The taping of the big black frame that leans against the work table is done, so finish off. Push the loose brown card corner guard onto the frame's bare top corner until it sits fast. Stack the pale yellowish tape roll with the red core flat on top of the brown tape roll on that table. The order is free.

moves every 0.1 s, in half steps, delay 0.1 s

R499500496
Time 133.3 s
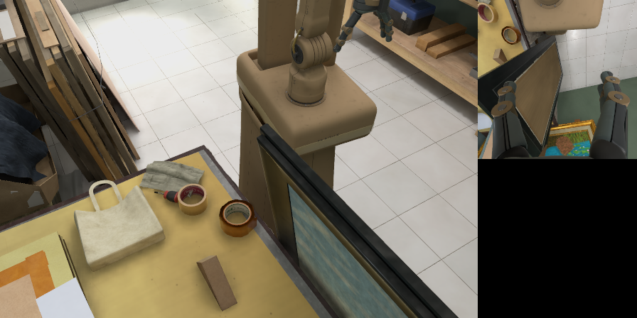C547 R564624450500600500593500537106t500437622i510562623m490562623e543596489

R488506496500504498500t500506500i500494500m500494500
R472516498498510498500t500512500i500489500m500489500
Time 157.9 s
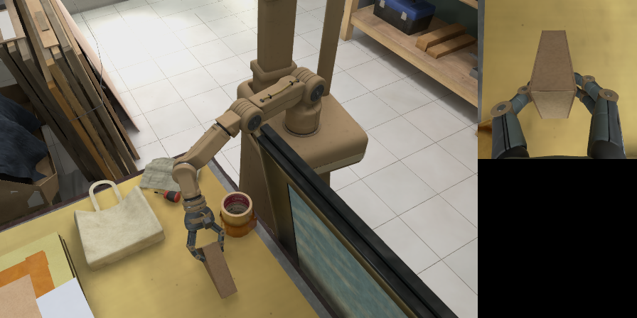C547 R473739387525578442413492452040t500468622i510522623m490522623e499679452

R510430514491500491500
R511414520488498486500
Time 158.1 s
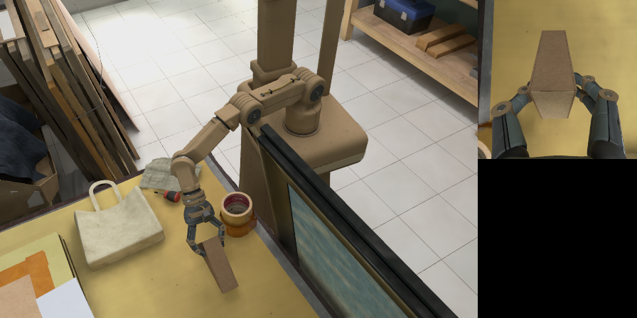C547 R474733388527575440412493452040t500468622i510522623m490522623e499675453

R513406522488498484500
R513404520488498484500
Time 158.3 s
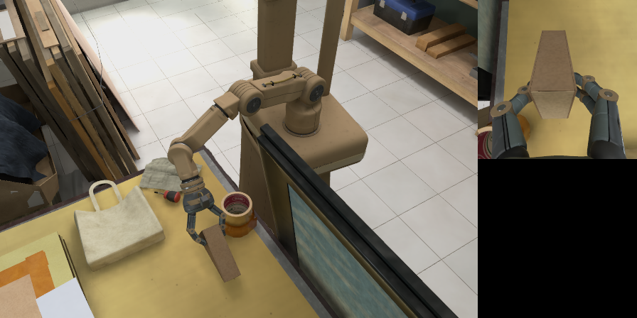C547 R475723391531571437412496452040t500468622i510522623m490522623e499667456

R513404520486498484500
R513404520486500484500
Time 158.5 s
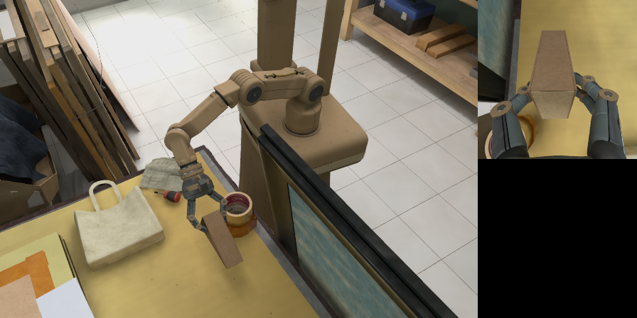C547 R477712393535566434412499452040t500468622i510522623m490522623e499661459

R515404521486498484500
R513404520488498484500
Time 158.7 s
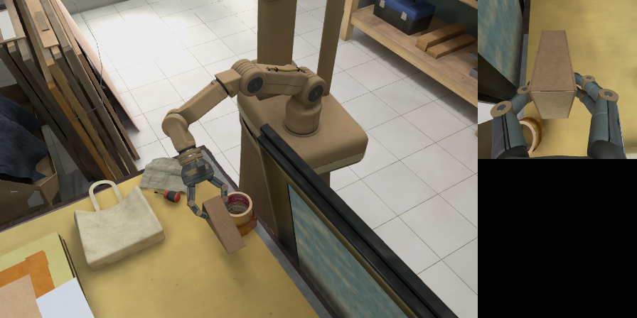C547 R478701395539560430412501452040t500468622i510522623m490522623e500656462

R513404520488498484500
R513406520486498484500
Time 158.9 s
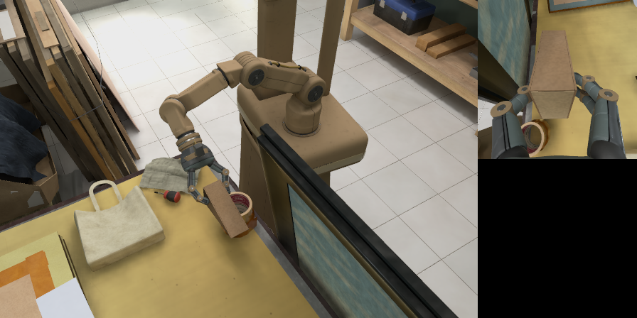C547 R480690398542555428412504452040t500468622i510522623m490522623e501652464

R513406520486498484500
R513406520486498484500
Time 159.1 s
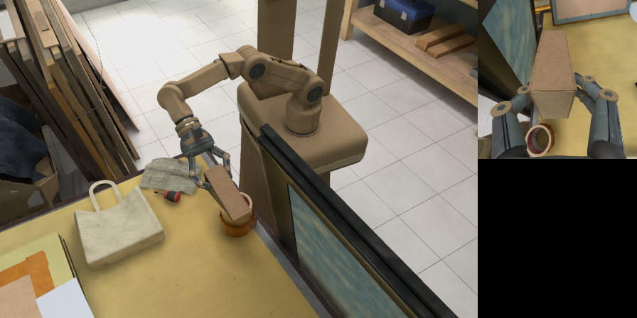C547 R481679400546548425413507451040t500468622i510522623m490522623e502649467

R515404519486498484500
R517406519488498486500
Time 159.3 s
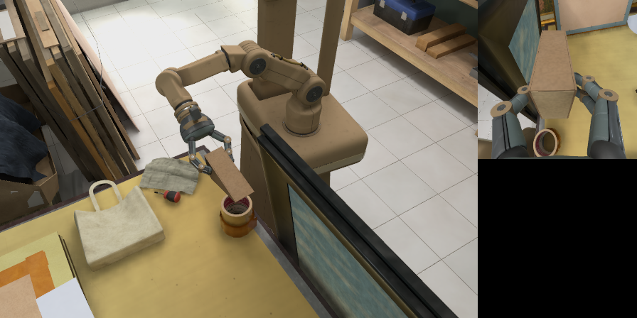C547 R482668403549542423414509450040t500468622i510522623m490522623e503647469

R521408521490500488500
R529412523493500491500
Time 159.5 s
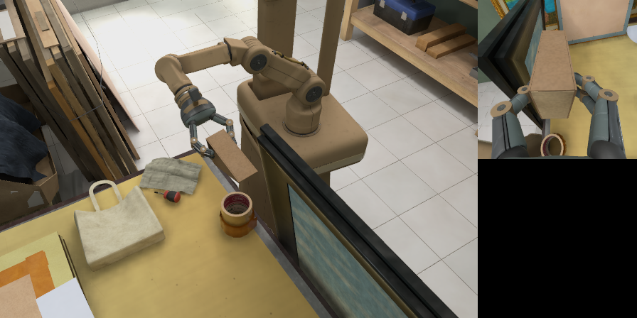C547 R484658405551536422414511450040t500468622i510522623m490522623e503646471

R535420524
R531436519498498498500
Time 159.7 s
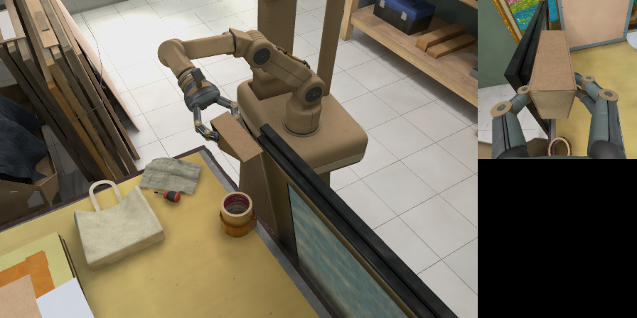C547 R488648408551533421415513450040t500468622i510522623m490522623e506643473

R524456512
R513476506
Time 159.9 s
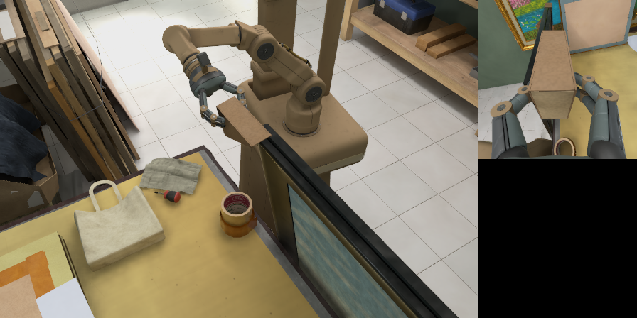C547 R491641411552533421415513449040t500468622i510522623m490522623e508640474

hold
hold
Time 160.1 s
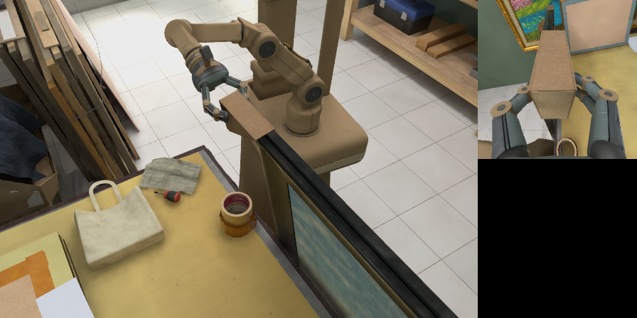C547 R492639412552533421415513449040t500468622i510522623m490522623e509639475

hold
R503500496
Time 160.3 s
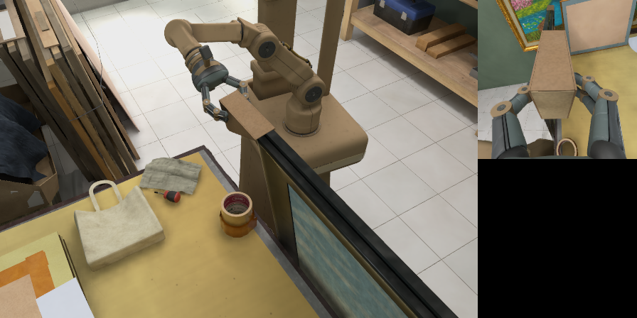C547 R492639411552532421415513449040t500468622i510522623m490522623e509639475

R504500499
R515498504498500500500
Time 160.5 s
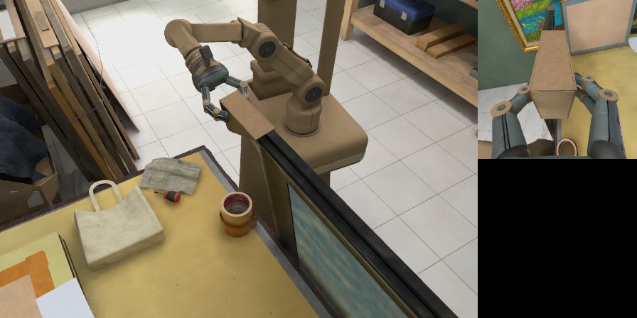C547 R492639411552532421415513449040t500468622i510522623m490522623e509639475

R529496511498502500500
R536498514
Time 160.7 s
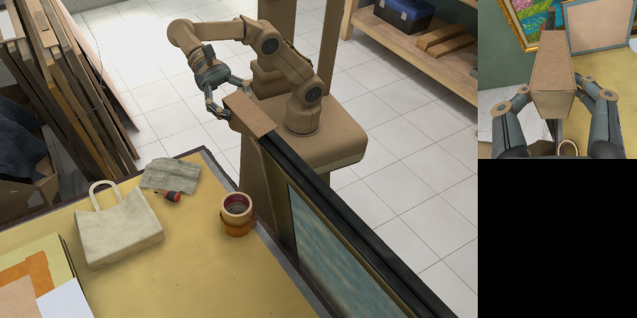C547 R494639412552531421415513449040t500468622i510522623m490522623e511637476

R534498513500500500500
R523500506
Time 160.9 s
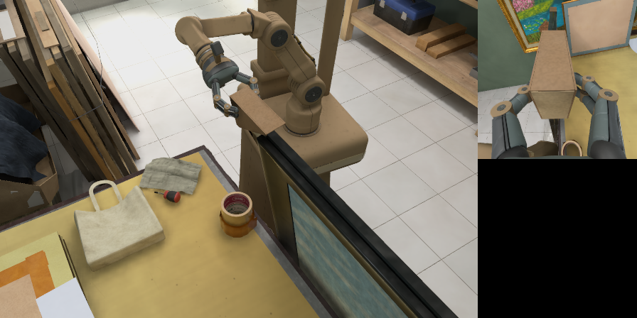C547 R498639414552531420414512450040t500468622i510522623m490522623e516634478

R511506496
R505510491
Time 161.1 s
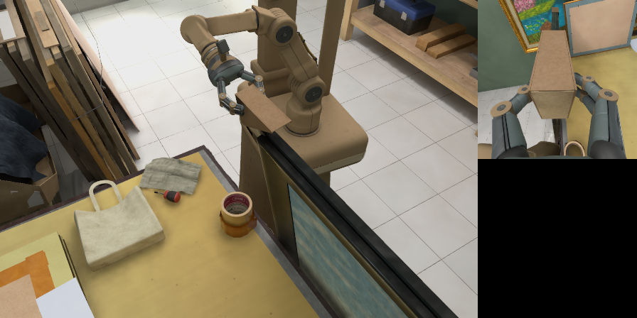C547 R501639415552531420415512450040t500468622i510522623m490522623e519632480

R506514489
R508518487
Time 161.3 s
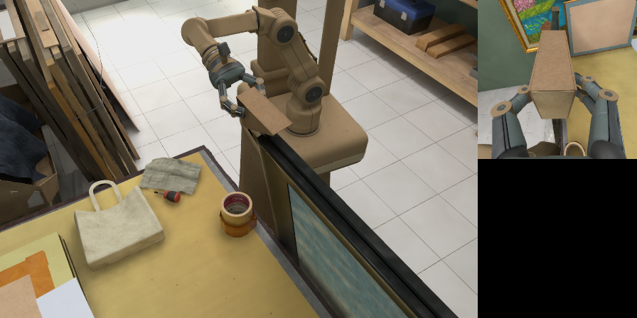C547 R501640414552531420415513449040t500468622i510522623m490522623e520632479

R509520483
R511524481
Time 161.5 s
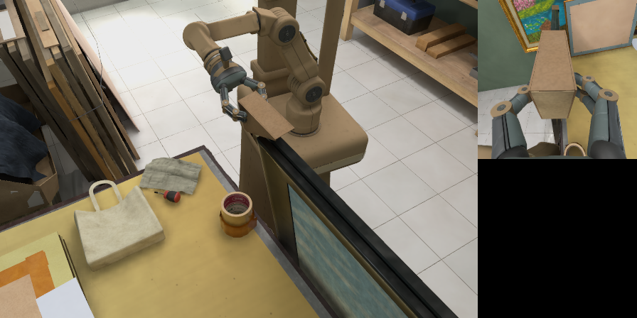C547 R502642413552531420415512449040t500468622i510522623m490522623e521631479

R515528480
R518530476
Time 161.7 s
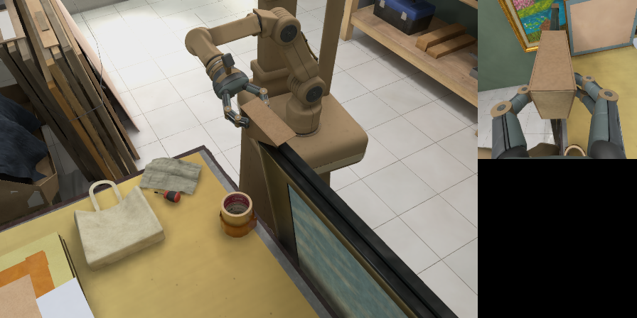C547 R503645411552531420415512449040t500468622i510522623m490522623e521631479

R518530476
R518528478
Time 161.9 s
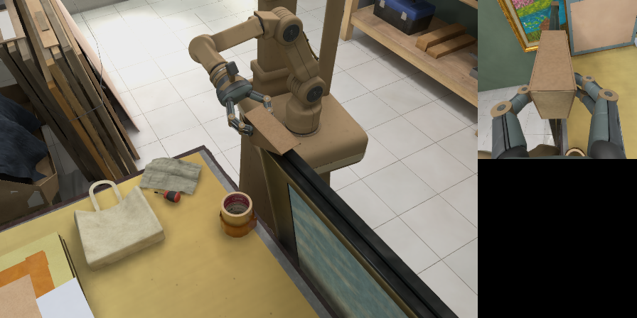C547 R505648408552531420415512449040t500468622i510522623m490522623e523631479

R515524480
R510520485
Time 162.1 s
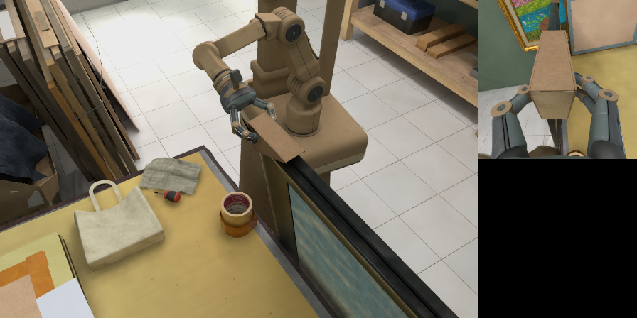C547 R507651406552531420415513449040t500468622i510523623m490522623e524630478

R507516491
R503510496
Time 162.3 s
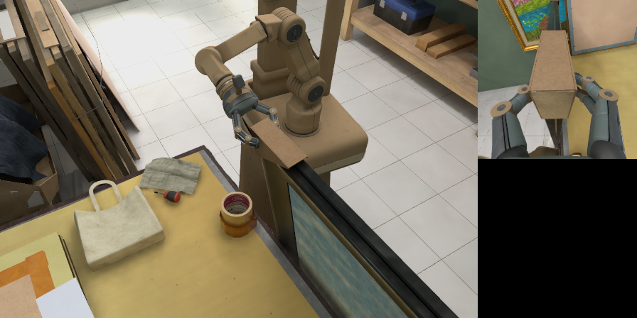C547 R508653405552531420415512449040t500468622i510523623m490522623e524630478

R503504496
hold
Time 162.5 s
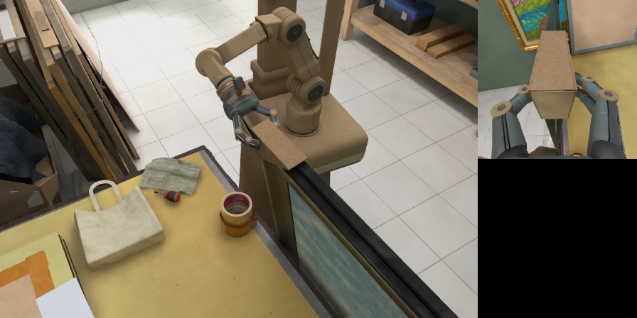C547 R508654405552531420415512449040t500468622i510523623m490522623e524630478

hold
hold
R503504496
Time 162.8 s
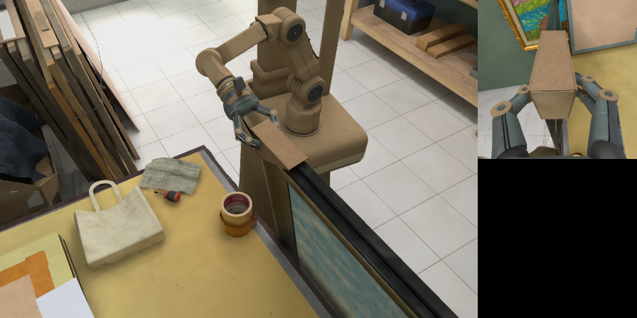C547 R508654405552531420415512449040t500468622i510523623m490522623e524630478

R503508496
R503512496
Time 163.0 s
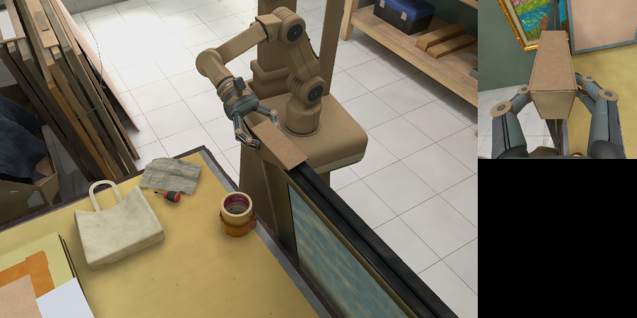C547 R508654405552531420415512449040t500468622i510523623m490522623e524630478

R503512496
R503510496
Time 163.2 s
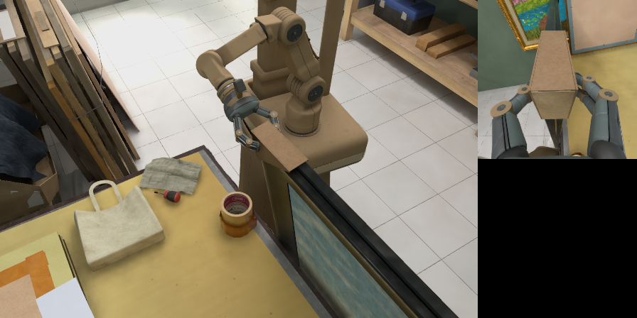C547 R508656405552531420415513449040t500468622i510523623m490522623e524630478

R503512496
R505512497
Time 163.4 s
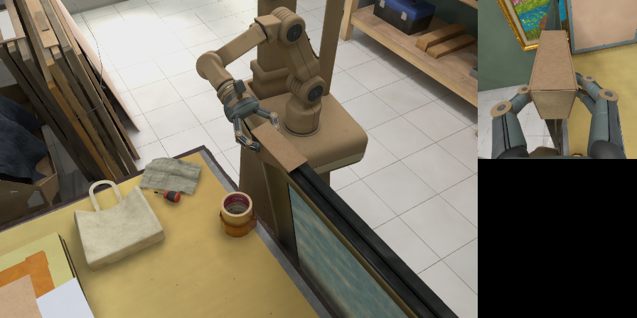C547 R508656405552531420415512449040t500468622i510523623m490522623e524630478

R503500496
hold
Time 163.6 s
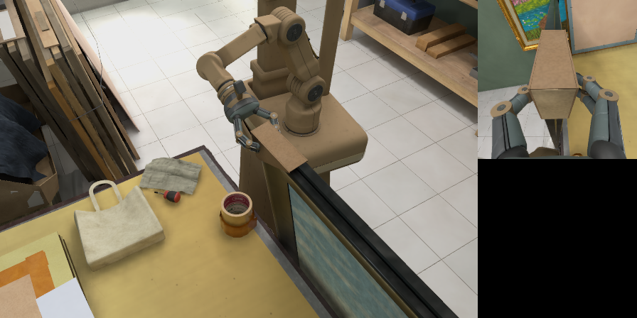C547 R508656406552531420415513449040t500468622i510523623m490523623e524630478

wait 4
Rt500510498i500491498m500492498
Rt500503500i500497500m500498500
Rt500499500i500501500m500501500
Rt500499500i500501500m500501500
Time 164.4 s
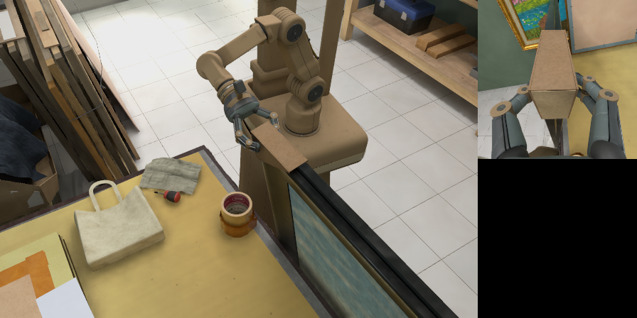C547 R508656405552531420415513449042t500467622i510524623m490524623e524630478

Rt500498500i500502500m500502500
Rt500498500i500502500m500502500
Rt500494500i500509500m500509500
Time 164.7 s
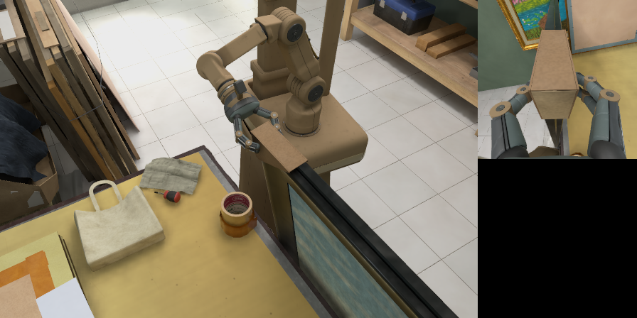C547 R509656405552531420415512449044t500466622i510525623m490525623e524630478

Rt500489500i500515500m500515500
Rt500486500i500517500m500518500
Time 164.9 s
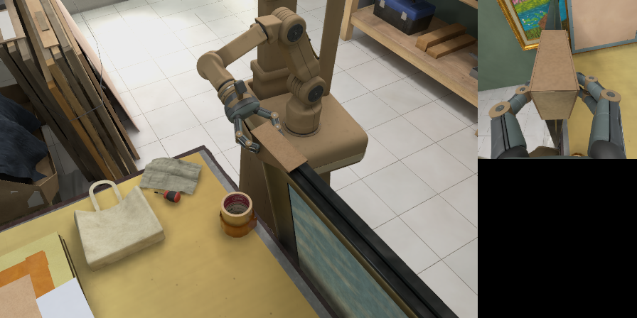C547 R509656405552531420415512449048t500464622i510527623m490527623e524630478

Rt500491500
Rt500497500
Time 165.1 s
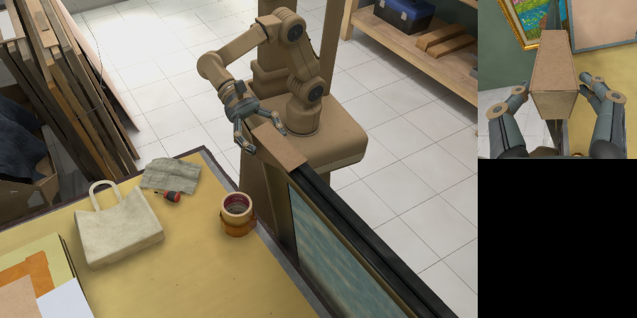C547 R509656405552531420415512449066t500456622i510538624m490537624e524630478

Rt500501500
hold
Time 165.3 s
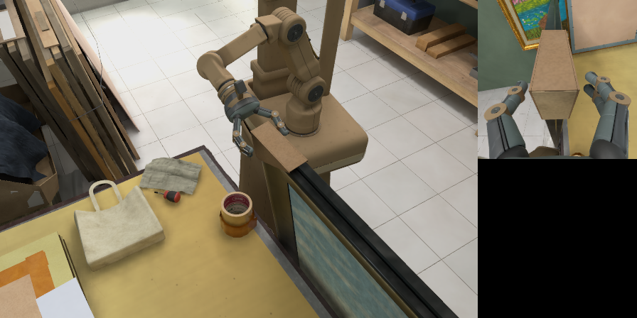C547 R509656405552531420415512449076t500453622i510543623m490543623e524630478

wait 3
R498498500
R490492511
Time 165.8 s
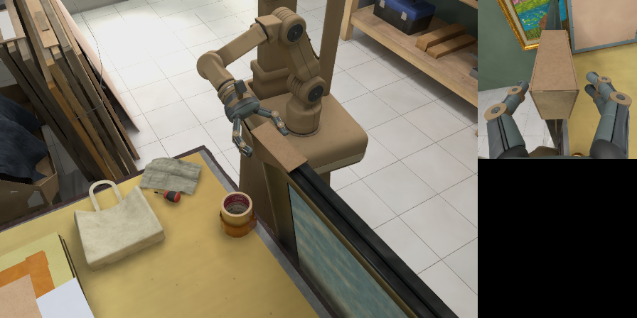C547 R509656405552531420415512449076t500454622i510544623m490544623e524630478

R480484525
R469474540
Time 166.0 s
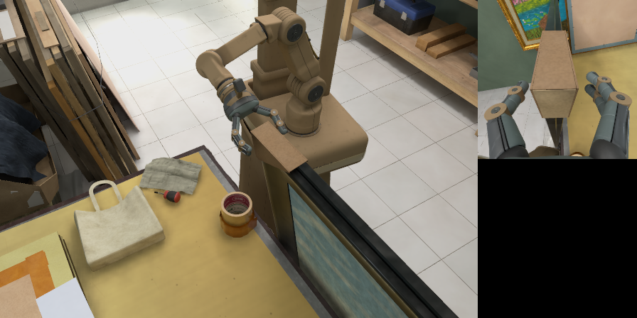C547 R508655407552531420415512449076t500454622i510544623m490544623e524630478

R462470547
R469474540
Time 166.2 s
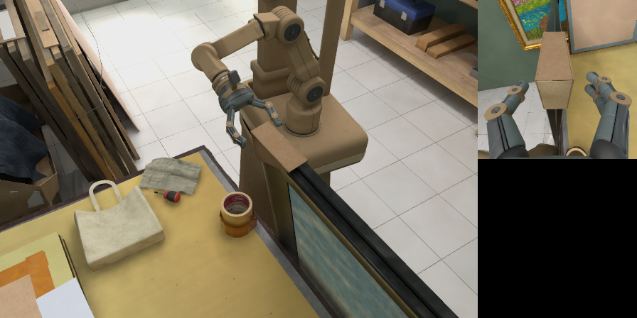C547 R504652411552531420415512449076t500454622i510544623m490544623e523630479

R480484525
R491492509
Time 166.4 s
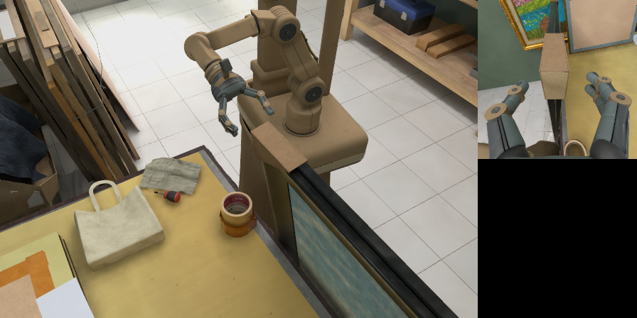C547 R501649416552531420415512450076t500454622i510544623m490544623e521631481

R498498500
hold
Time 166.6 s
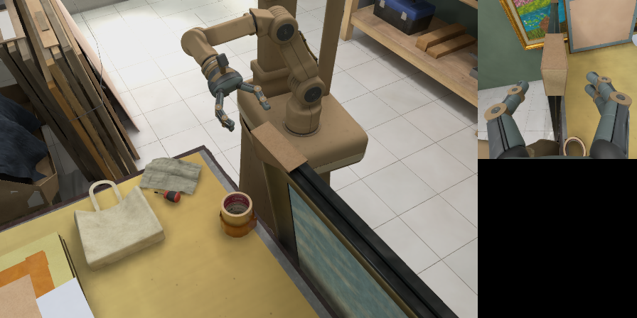C547 R499648418552531420415512449076t500454622i510544623m490544623e520631481

hold
hold
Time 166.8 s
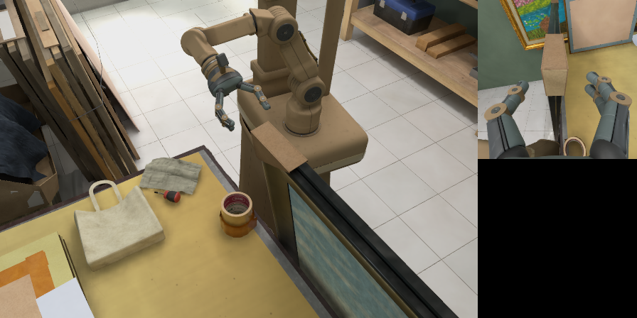C547 R500648418552531420415512449076t500454622i510544623m490544623e520631481

hold
hold
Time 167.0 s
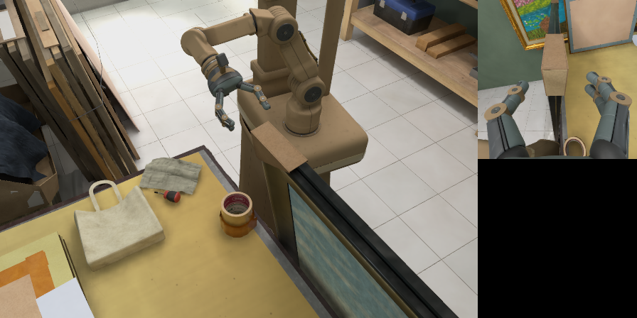C547 R500648418552531420415512449076t500454622i510544623m490544623e520631481

hold
hold
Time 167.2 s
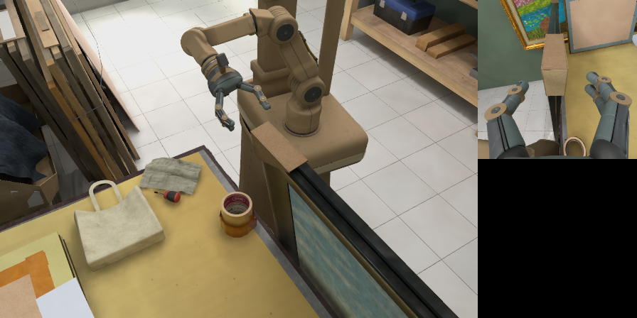C547 R500648418552531420415512449076t500454622i510544623m490544623e520631481

hold
hold
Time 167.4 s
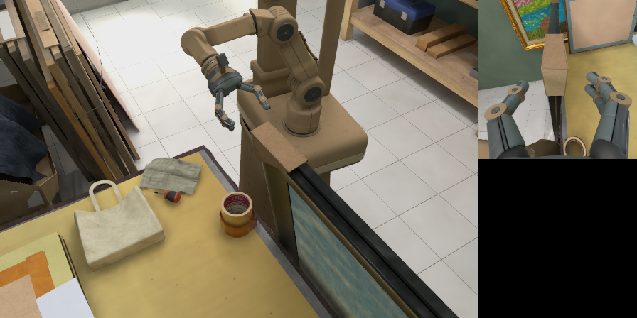C547 R500648418552531420415512449076t500454622i510544623m490544623e520631481

done
